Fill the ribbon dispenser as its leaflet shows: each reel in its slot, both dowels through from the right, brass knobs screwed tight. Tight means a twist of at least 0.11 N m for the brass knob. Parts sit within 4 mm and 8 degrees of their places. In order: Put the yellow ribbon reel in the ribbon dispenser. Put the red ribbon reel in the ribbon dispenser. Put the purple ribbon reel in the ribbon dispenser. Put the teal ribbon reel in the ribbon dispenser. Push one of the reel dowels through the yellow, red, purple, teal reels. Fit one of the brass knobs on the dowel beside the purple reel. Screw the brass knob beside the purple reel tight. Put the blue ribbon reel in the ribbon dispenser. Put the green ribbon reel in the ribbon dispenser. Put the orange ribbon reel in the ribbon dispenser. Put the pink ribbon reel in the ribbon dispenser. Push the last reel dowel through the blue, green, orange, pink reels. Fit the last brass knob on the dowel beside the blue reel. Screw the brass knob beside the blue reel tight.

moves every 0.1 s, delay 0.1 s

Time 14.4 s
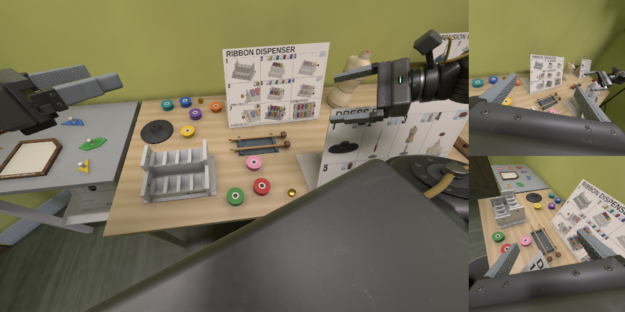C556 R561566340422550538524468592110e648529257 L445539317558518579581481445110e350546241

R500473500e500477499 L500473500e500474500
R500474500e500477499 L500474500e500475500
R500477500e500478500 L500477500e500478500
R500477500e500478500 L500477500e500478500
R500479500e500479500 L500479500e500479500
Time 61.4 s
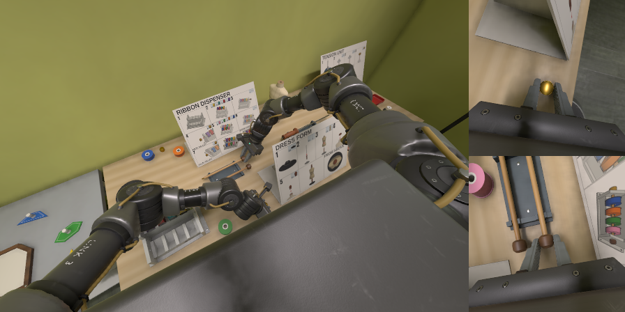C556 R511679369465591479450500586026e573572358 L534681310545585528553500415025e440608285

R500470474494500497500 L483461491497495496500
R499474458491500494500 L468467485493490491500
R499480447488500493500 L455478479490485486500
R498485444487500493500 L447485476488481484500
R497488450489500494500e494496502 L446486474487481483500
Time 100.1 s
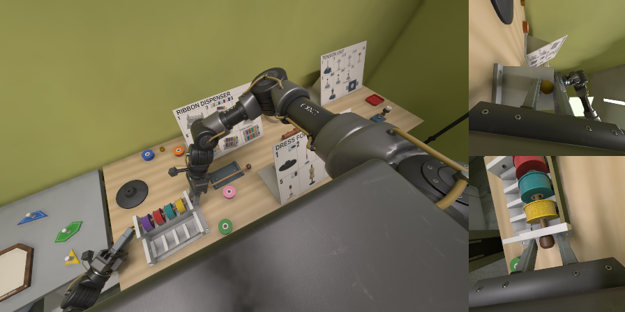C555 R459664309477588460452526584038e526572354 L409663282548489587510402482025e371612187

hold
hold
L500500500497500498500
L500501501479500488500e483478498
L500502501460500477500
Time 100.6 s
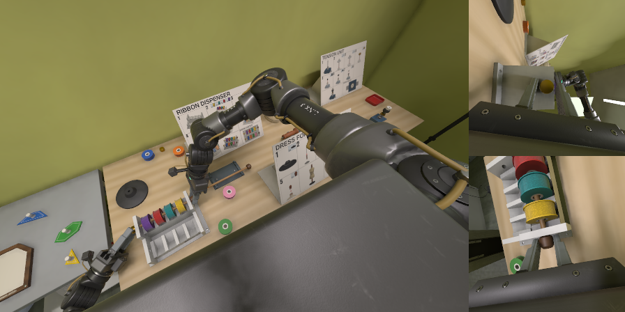C555 R458664309477588460452526584026e526572354 L409663282548490587509402483034e371612186

L500502500449500471500
L501503498446500470500
L501502498446501470500
L500501497446501470500
L500501497446501470500
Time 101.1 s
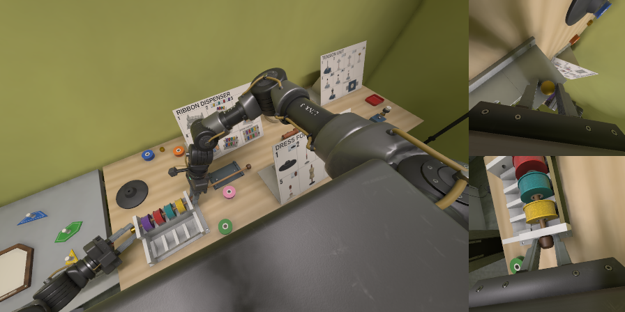C555 R458664309477588460452526584026e526573354 L409664282554535576464428559034e357592187

L500501497445501470500e489491541
L501500497445501470500
L501499498446501470500
L502498498446501469500
L502497499449501471478
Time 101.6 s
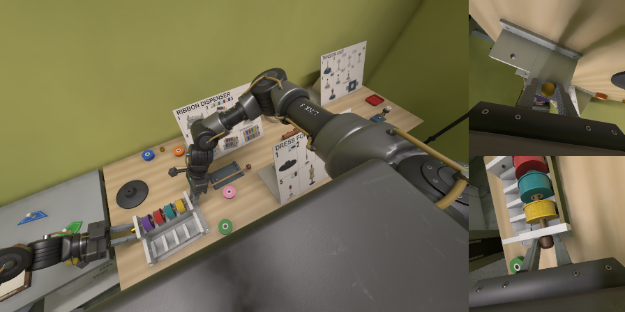C556 R458665309477589460452526584026e526573354 L410665279583549526453538580034e354592213

L501496501467501481500
L501497502486501492500
hold
L502498501504500502500
L501500501522500512500
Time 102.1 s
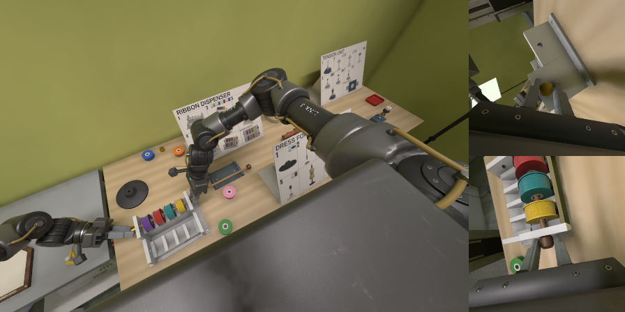C556 R459665309477588460452526584026e526573354 L410665279593536508466575558025e357594226

L501500502541500522500e487487443
L500500502552500529500
L499498503555500530500
L499497502555501530500
L499496501554501530500
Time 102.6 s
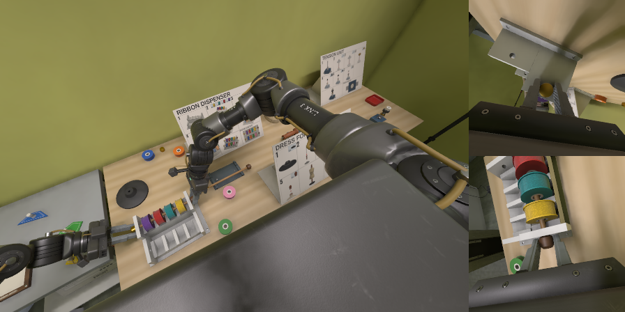C555 R459665309477588460452526584026e526573354 L410666281575553539450509586026e353589202

L499496501554501531500
L499497500554501531500
L499497500554500531500e518528484
L499498500555499531500
L499497500555500532500
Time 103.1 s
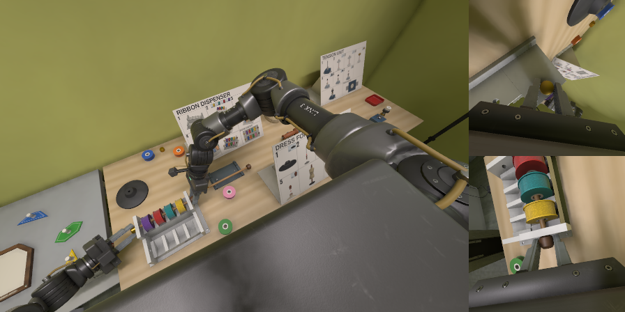C555 R458665309477588459452526584026e526573354 L409664282552528581472416547026e359595186

L500497499550500530500
L500498499533499520500
hold
hold
hold
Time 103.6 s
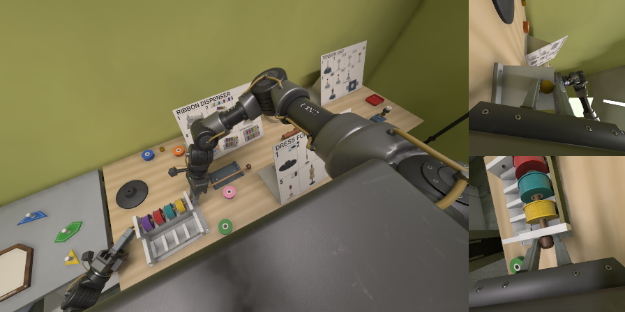C556 R458664309477588460452526584026e526572354 L409663282547489587510402483026e371612186

L501499500500500501514
L501499500500500501509
hold
hold
L500501500494500496500
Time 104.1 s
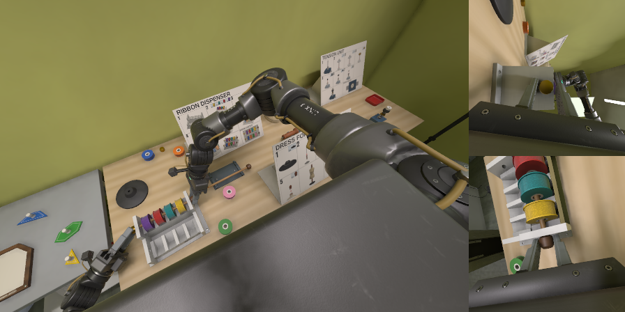C556 R458664309477588460452526584026e526572354 L409662282547489587511402482034e371612187

L500502500482500489500
L500501500472500483500
L500501499468500482500
L500501499474501486478
L500501499487501493500
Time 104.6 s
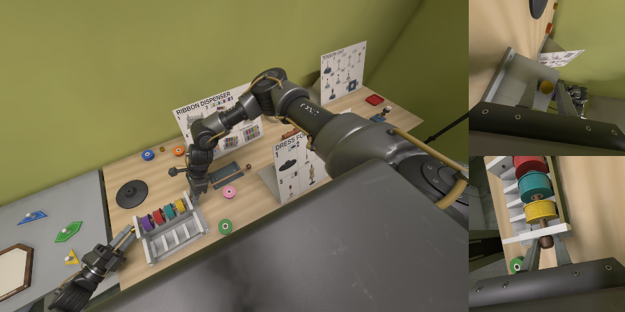C555 R458664309477588460452526584026e526573354 L409663282547512587488403520034e365603184

L500500499496500498500
hold
L500500499504500502500
L500500499510500506500
L500499499515500509500
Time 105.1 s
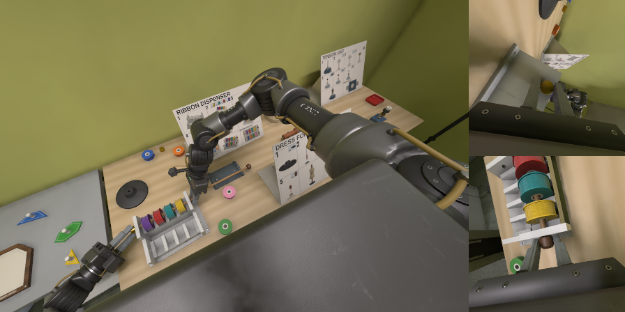C556 R458664309477588460452526584026e526572354 L409663282548514587486404523025e363600184

L500499500517500510500
L500499500517500510500
L500499500515500509500
L500499500513500508500
L500499500511500507500
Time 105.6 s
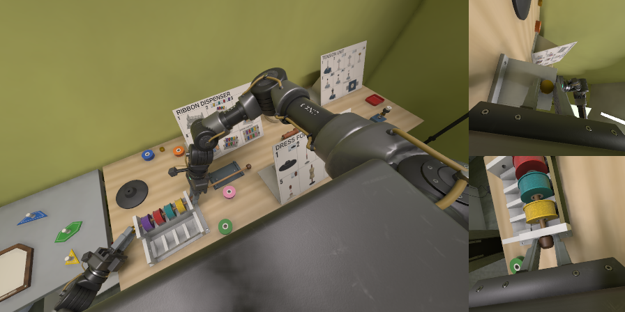C556 R458664309477588460452526584026e526572354 L409663282547498588501400497026e368607185

L500499500509500506500e505507506
L501499500507500504500
L501499500506500503500
L501499500504500502500
L501499500503500502500
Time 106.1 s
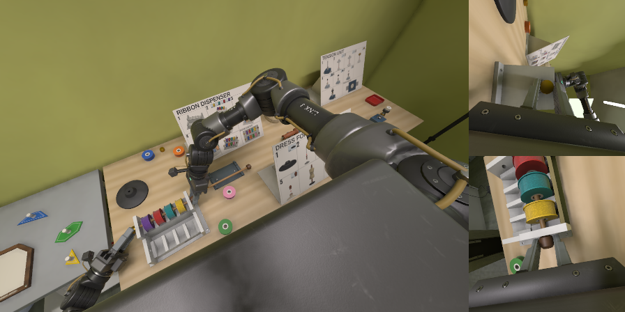C556 R458665309477588460452526584026e526573354 L409663282547490587509402484025e371612187

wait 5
L501499501
hold
hold
L501499501500500500515
L501499501500500500509
hold
hold
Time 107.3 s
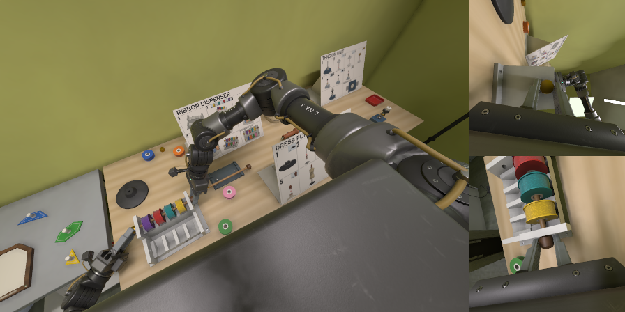C555 R459665309477588460452526584026e526573354 L409663282548489587510402483025e371612187

L500500500
hold
L500500500490500494500
L500501500472500484500
L500502500458500476500
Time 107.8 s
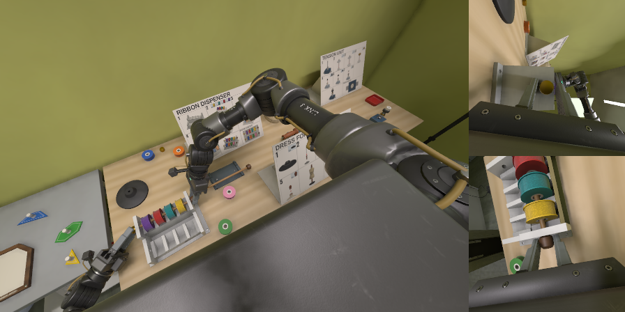C556 R458665309477588460452526584026e526573354 L409663282547492588507401487034e370611187

L500502499453500473500
L501502498452501473500
L501502498452501473500
L501502498452501473500
L501501498451501473500e485482527
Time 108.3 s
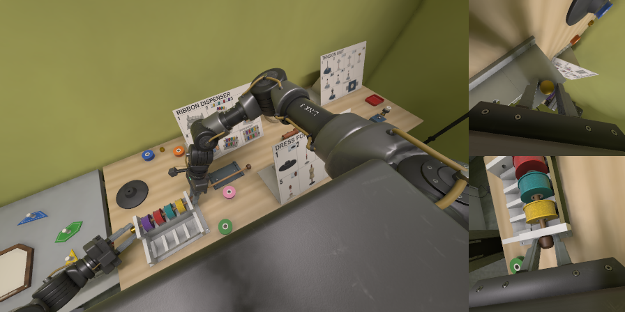C555 R458665309477588460452526584026e526573354 L409664282555536576465428560034e358592186

L500500498461501479478
L499499499480500490500
L500499499494501497500
hold
L501500499
